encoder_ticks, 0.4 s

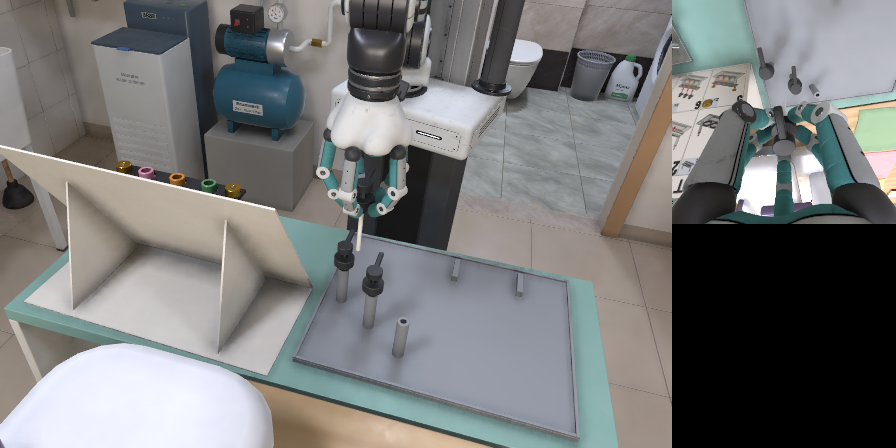R joints -20 24 85 0 71 -20, 603 200 242, 1 0 -100, 76 65 1, 24, tips 0 -20 145, 20 -6 146, 12 16 145, -12 17 145, -19 -6 145. Torso joints 693. Base. Camera 1134 447 634, -71 -38 -60, -50 86 5
1819,2319,3013,2049,2852,1819,24,0,-20,145,20,-6,146,12,16,145,-12,17,145,-19,-6,145,693,0,0,2048

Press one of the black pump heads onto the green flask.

1944,2230,3118,2049,2841,1687,9,0,-5,137,-1,0,134,0,0,134,0,0,134,1,0,133,693,0,0,2048
